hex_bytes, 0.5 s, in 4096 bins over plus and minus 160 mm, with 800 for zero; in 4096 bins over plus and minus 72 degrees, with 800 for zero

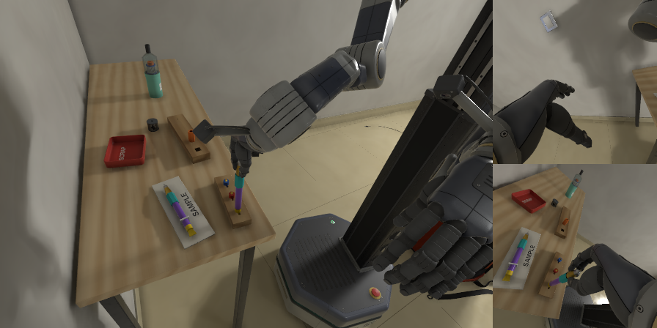R 14 373 408, -2 100 3, -25 -3 97, 7, tips 14 35 124, 23 59 126, 6 56 125, -11 43 56, -22 41 51. L 214 280 181, -35 94 -2, 61 24 75, 96, tips 15 12 123, 21 -106 124, 4 -106 125, -13 -107 122, -28 -104 102. Base. Camera 1323, 5 66 75, 100 -7 0

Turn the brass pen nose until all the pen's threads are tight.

7FA7FC7D07FF80477FD6C7D672C83180E8B282B80086C819800800800800800800800800800800800800000800800800800800800800800800800800800800800800800800800
